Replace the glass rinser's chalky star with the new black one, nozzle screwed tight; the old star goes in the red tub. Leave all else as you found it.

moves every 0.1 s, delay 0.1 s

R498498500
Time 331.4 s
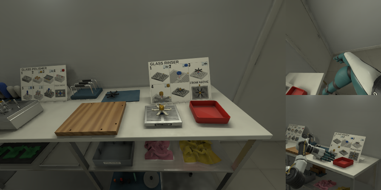C530 R606559280514552584599497485096t515488623i521606624m504606625r487607622l472604602e618567187 E522520

Rm500498500
Ri498500500m500481499r500489501l500498501
Ri496500500m500456485r500458494l502476507
Ri495500500m502444462r502436467l506446496
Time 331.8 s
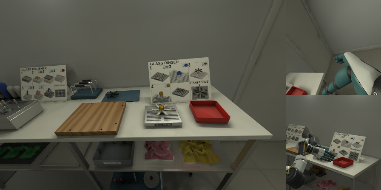C530 R606559280514552584599497485092t515488623i519606624m504585623r487592623l472598605e618566186 E522520

Rm502458456r503448447l507438468
Ri498500500m502481468r502475456l504461454
Rl502488462
Rm500498493
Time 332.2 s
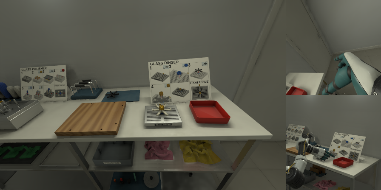C530 R607559280514552584599497485071t515488623i516604624m506544580r490540572l478538570e618566186 E522520

Rm500500495r500501495l501500494
R497496501l500500498
R497492500e499495499
R497486500e499490497
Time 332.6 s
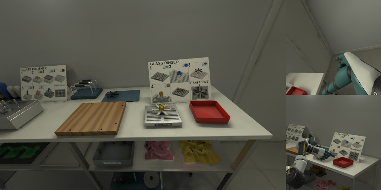C530 R606559280514552584599497485072t515488623i516605624m506544574r490540567l479539560e618567187 E522520

R498481499e498484495
R497478499501500500500e498484498
R498473500e498486502
R498469501e498488507
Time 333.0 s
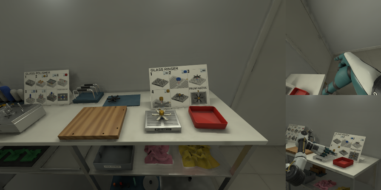C528 R608559283514551585599497485072t515488623i516605624m506544574r490540567l478539560e619571191 E522520

R498472501e497486504
R497475500e497484501
R497477500e497483498
R498475500500500499500e497482499
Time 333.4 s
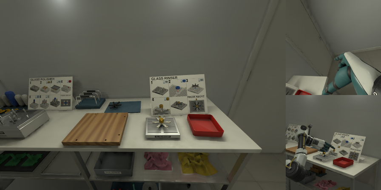C526 R610559287514551585599497485072t515488623i516605624m506544574r490540567l478539560e620576198 E522520

R498477501e497482498
R498478501e497481496
R498477501e497480497
R498474500e497480498
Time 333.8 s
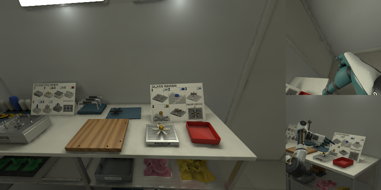C524 R611561292515551585599497485072t515488623i516605624m506544574r490540567l478539560e620581203 E522520

R498477500e497480497
R498479501e498481496
R498479501e498480496
R498475501e498480498
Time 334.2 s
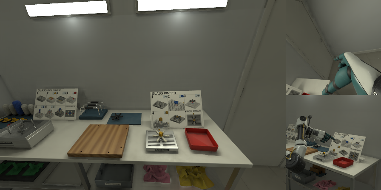C523 R613562295515551585599497485072t515488623i516605624m506544574r490540567l478539560e621584207 E522520

R498476500e498479498
R498479501e498480496
R498479501e498480496
R498478501e498479496
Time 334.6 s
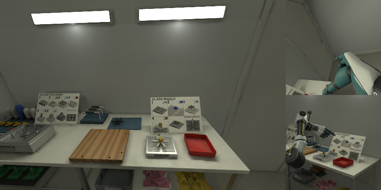C522 R614563298515551585599497485072t515488623i516605624m506544574r490540567l478539560e621586211 E522520

R498477501e498479497
R499477501499500500500e499478497
R499477501e499477496
R498477501e499477495
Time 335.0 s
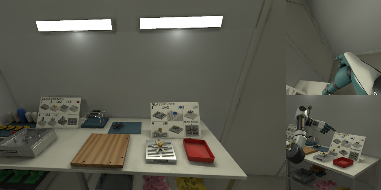C521 R615563300515552584599497485072t515488623i516605624m506544574r490540567l478539560e621588214 E522520

R498476501e499476495
R498477501e499476495
R498477501e499476495
R498479501e500477494
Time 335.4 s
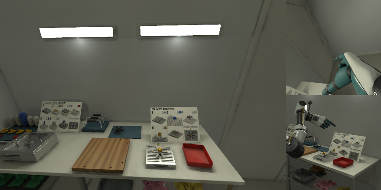C520 R616564302515552584599497485072t515488623i516605624m506544574r490540567l478539560e621589215 E522520

R498482501e500477492
R498487501e500481490
Re500487492
hold
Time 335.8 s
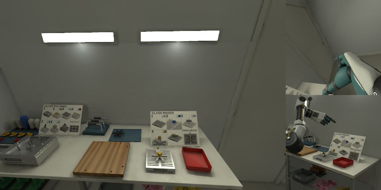C520 R616566302515552584599497485072t515488623i516605624m506544574r490540567l478539560e621590215 E522520

hold
R499497501
hold
hold
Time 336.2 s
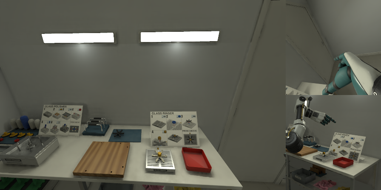C520 R616567302515552584599497485072t515488623i516605624m506544574r490540567l478539560e620589214 E522520

B500500501
B502503508
B505508520
R497498503 B507514534
B510519547
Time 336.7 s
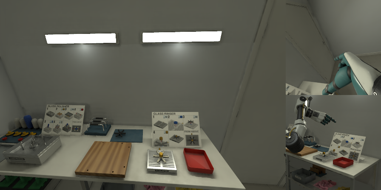C520 R616567303515551584599497485072t515488623i516605624m506544574r490540567l478539560e619590219 E522520

B512524558
B514528568
B515530574
B515531577
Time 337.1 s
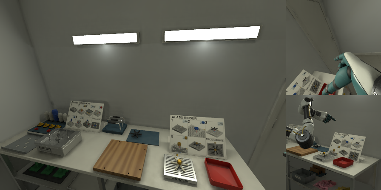C520 R615567303515552584599497485072t515488623i516605624m506544574r490540567l478539560e620590216 E522520

B515532578
B515531577
B515530574
B513526565
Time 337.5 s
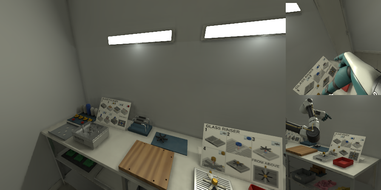C520 R616567303515552584599497485072t515488623i516605624m506544574r490540567l478539560e620590215 E522520

B512523556
B510519546
B507513533
B504507519
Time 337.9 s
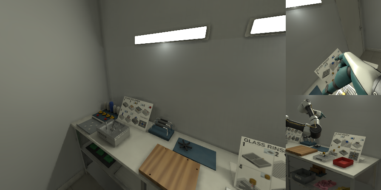C520 R616567302515552584599497485072t515488623i516605624m506544574r490540567l478539560e621589213 E522520

hold
hold
hold
hold
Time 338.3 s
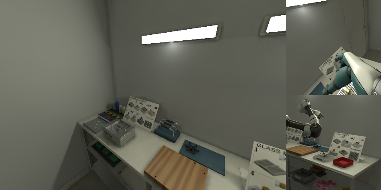C520 R616567302515552584599497485072t515488623i516605624m506544574r490540567l478539560e621589214 E522520

hold
R496498503500500500500
hold
hold
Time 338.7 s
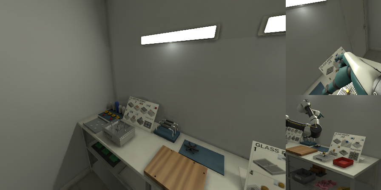C520 R616567303515552584599497485072t515488623i516605624m506544574r490540567l478539560e620590215 E522520

hold
E494502
E474508
E442516
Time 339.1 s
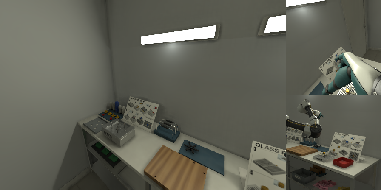C520 R615567304514552584599497486072t515488623i516605624m506544574r490540567l478539560e621589216 E522520

E407526
E379534
E361540
E357541
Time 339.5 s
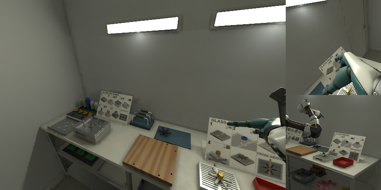C525 R586564335488552585599497516072t515488623i516605624m506544574r490540567l478539560e618587253 E504525

E368538
E395530
R497498499 E431519
hold
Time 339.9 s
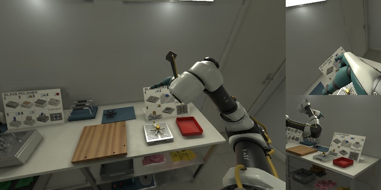C535 R509560367442552562572497570072t515488623i516605624m506544574r490540567l478539560e581583318 E469535

hold
hold
hold
hold
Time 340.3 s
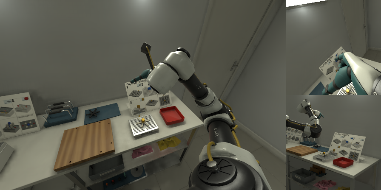C536 R497560367436552557566497575072t515488623i516605624m506544574r490540567l478539560e573583324 E464536

hold
R489499509499499510500t500502501i500498501
R479499521498498522500t500512501i499489501
R471500532496498534500i499489501
R469501538495498541500t500513501i500486501
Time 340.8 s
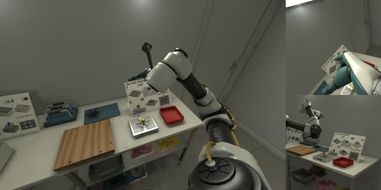C536 R493560371430544556564506576068t515490624i515602625m506544574r490540567l478539560e572585324 E464536

R471503541493499546500i500487500
R475505541492499548500t500505498i500487500
R481506539491499548500t500509500i500489500
R485508537491498548500t500511500i500495500
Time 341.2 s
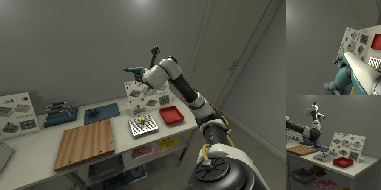C536 R482559386415503553548546575045t515504625i515584625m506544574r490540567l478539560e570593322 E464536

R490510534490498548500t500512500i500495500
R494512531490497547500t500503500i500495500r500500499
R498513527490496547500t501518497i502477495m500500498r500500497l501500498
R501513524490495547500t500502500i500499500m501500500r500500499l501500500
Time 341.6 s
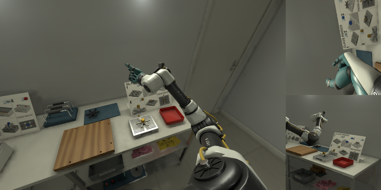C536 R478562401429454553501575566029t515515625i515575625m506544574r490540566l478539560e565603318 E464536

R504513519491494547500t500506499i500497499
R507513515492494546500t499495501i499511502m500500501r500500501l500500501
R509511510493495542500
R511510507494496539500
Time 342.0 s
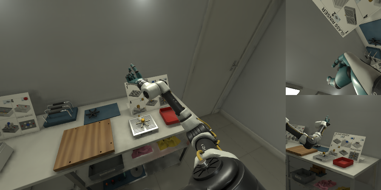C536 R481566409463426556451567555022t515521624i515572625m507544574r490540566l479539560e560611314 E464536

R513508504495496536500
R516508503496497536500t500499500
R518508501497497536500
R521510501497498537500
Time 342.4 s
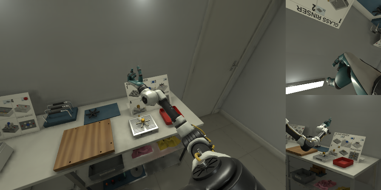C536 R487569412493421560424543549025t515519624i515575625m506544574r490540566l479539560e556615312 E464536

R525511500497499541500
R529514499497500545500
R531519497498501547500
R532522495499501548500
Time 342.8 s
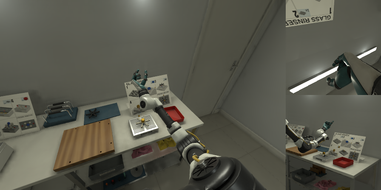C536 R498575413533431564411500546026t515518624i515575625m506544574r490540566l479539560e550621308 E464536

R531526494500502548500
R530528492501503548500
R527532490502503547500
R524534488503504548500
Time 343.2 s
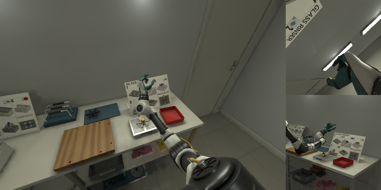C536 R512587411569465564429448547026t515518624i515575625m506544574r490540566l479539560e541626304 E464536

R520536487505505547500
R516537485506506548500
R511538483508507547500
R507538482509509547500
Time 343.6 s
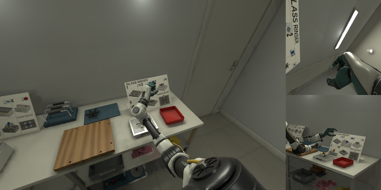C536 R522605406579516559484412545026t515518624i515575625m506544574r490540566l479539560e530630299 E464536

R502538482511511545500
R498538481512512545500
R492536481512514544500
R488536481512516544500
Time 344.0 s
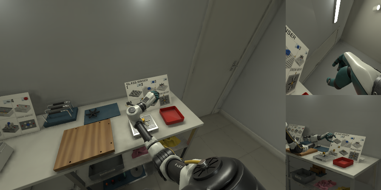C536 R523620400568549554537413532026t515518624i515575625m506544574r490540566l479539560e522630298 E464536

R482534481512519542500
R477533481512521541500
R471532481511523540500
R469530481509524538500
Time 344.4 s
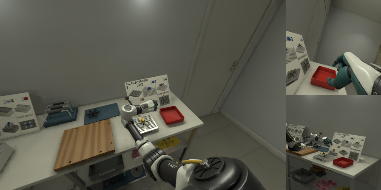C536 R516636393545573551583445505026t515518624i515575625m506544574r490540566l479539560e511628298 E464536

R468525482506523533500
R471519484504521528500
R478512488501515519500
R485506492500510512500
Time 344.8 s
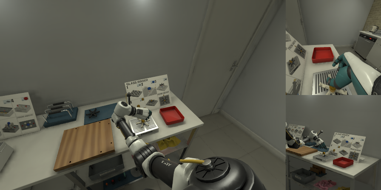C536 R503648386523585548595491471026t515518624i515575625m506544574r490540566l479539560e501622300 E464536

R491502494500506507500
R494500496500503504500
R497499498500501502500
hold
